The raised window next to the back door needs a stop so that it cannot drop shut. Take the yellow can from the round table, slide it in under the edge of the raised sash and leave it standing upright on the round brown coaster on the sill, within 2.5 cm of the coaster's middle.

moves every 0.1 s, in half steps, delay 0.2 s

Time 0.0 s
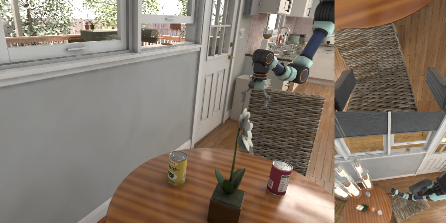C522 R614599534500600500418500557096e676565571

hold
B501497502
B502489506
B505479512
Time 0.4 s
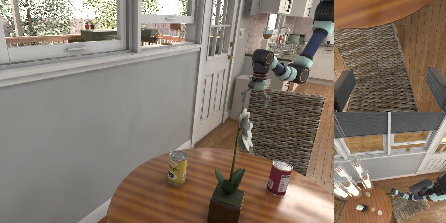C522 R614599534500600500418500557096e676565571

B508468519
B511458525
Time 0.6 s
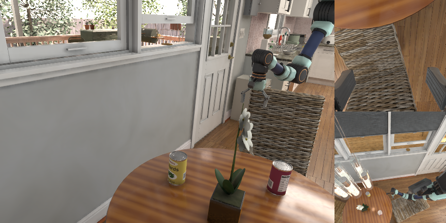C522 R612599534500600500417500556096e675565571

B513449530
B514444534
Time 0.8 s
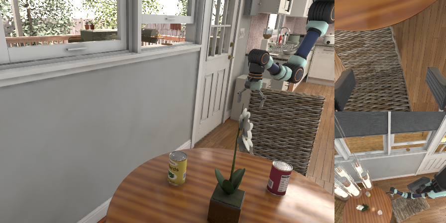C522 R607599533500600500415500553096e670565573

B516439537
B517436538
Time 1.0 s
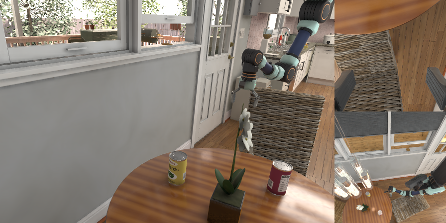C522 R599599532500600500413500549096e660565574

B518433540
B517434540
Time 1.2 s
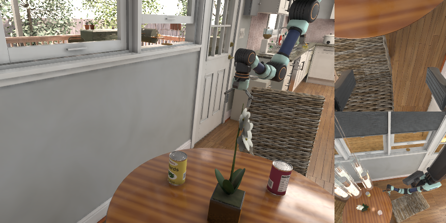C522 R590599531500600500410500544096e649565576

B516437538
B516440535
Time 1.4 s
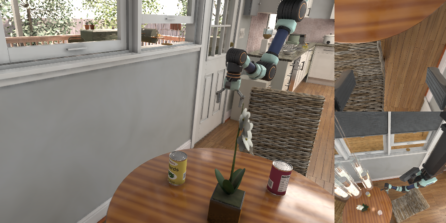C522 R579599529500600500408500539096e636565577

B514447532
B512454528
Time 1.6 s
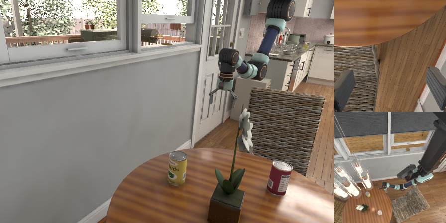C522 R570599526500600500406500534096e624565578

B509461523
B507472516
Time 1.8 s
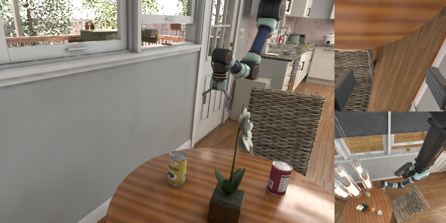C522 R563599523500600500404500529096e613565578

B504483510
B502493505
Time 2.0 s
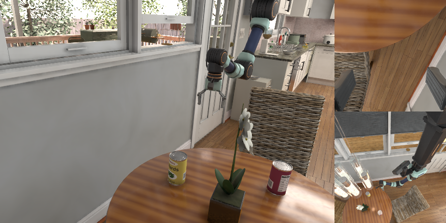C522 R557599522500600500403500526096e606565577

hold
hold
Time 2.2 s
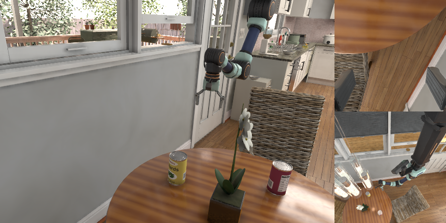C522 R555599521500600500403500525096e602565577

hold
hold
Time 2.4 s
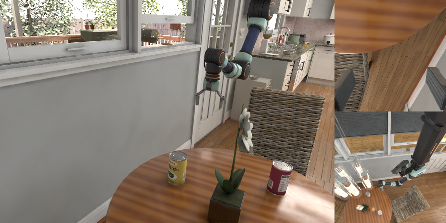C522 R556599521500600500403500525096e602565577

R493498489491502506500
R486496477483506514500
R479492462473512523500
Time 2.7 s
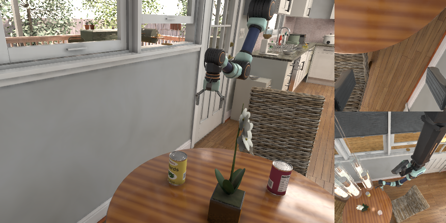C522 R556599521500600500403500525096e602565577

R469488448461516528500
R459486432452520532500
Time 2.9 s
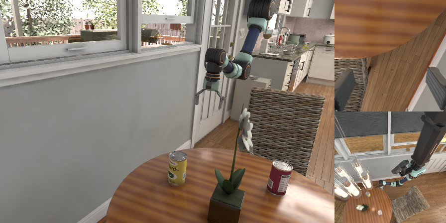C522 R554599518495600494404497527096e603566578

R452482419446520531500
R450478411447520527500
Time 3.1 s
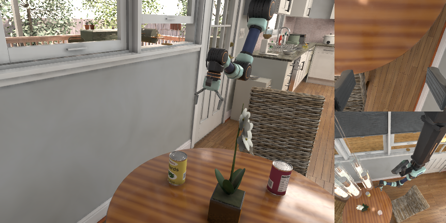C522 R551597513485597481406492533096e605567580

R448478412452520522500
R448480412460516514500
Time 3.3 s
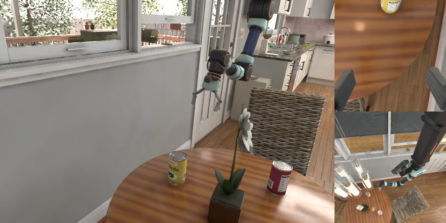C522 R546596504473590465410489542096e607568582

R449484414467514508500
R454488420476512504500
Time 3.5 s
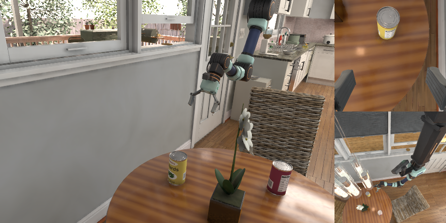C522 R541594495464581453414491550096e607568581

R462494435484508500500
R470498454
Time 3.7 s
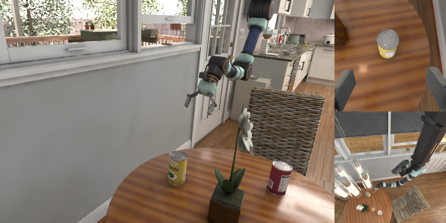C522 R536592486459574446417495555096e604566577

R478502468496502499500
R490504482
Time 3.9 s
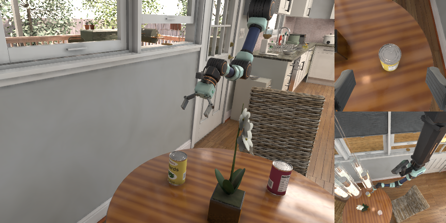C522 R532591478458571443419498558096e601563572

hold
hold
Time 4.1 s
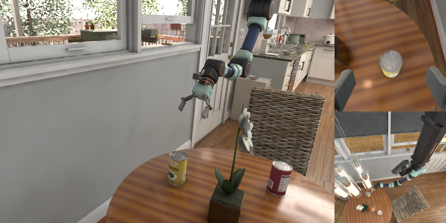C522 R530591475458570442419499559096e599560570

hold
R500502500
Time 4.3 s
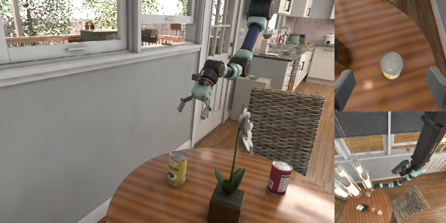C522 R529592474458570442419500559096e599560569

R500510500e500510500
R500520500e500522500
R500530500e500534500
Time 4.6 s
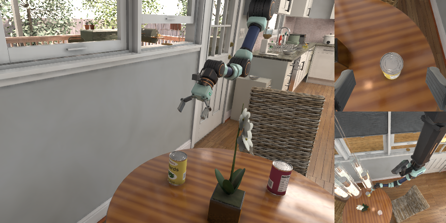C522 R529592474458570442419500559096e599560569

R500540500e500542500
R500550500e500546502
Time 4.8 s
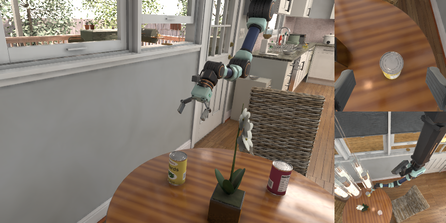C522 R529594474458570442419500559096e599562569

R500556500e500546502
R500554500e500546502
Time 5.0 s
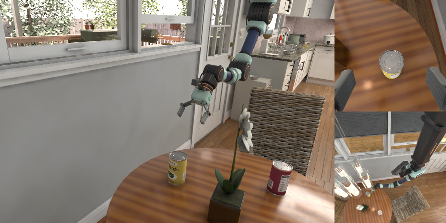C522 R529598474458570442419500559096e599566569

R500548500e500546502
R500544500e500546502
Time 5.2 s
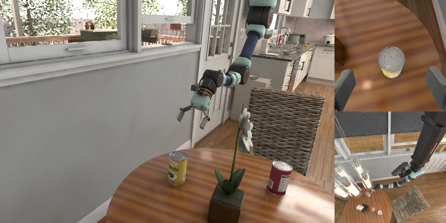C522 R529604474458570442419500559096e599571569

R500542500e500544502
R500544500e500544502
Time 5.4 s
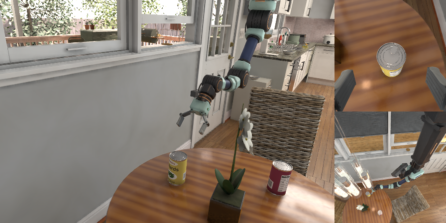C522 R529610474458570442419500559096e599576569

R500544500e500544500
R500546500e500546500
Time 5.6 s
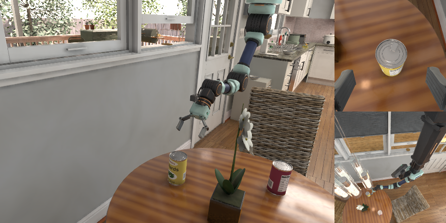C522 R529614474458570442419500559096e599581569

R500544500e500544500
R500542500e500544500
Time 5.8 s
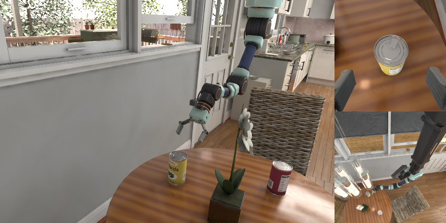C522 R529619474458570442419500559096e599585569

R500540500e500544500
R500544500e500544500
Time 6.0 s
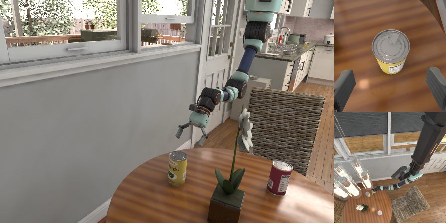C522 R529624474458570442419500559096e599590569

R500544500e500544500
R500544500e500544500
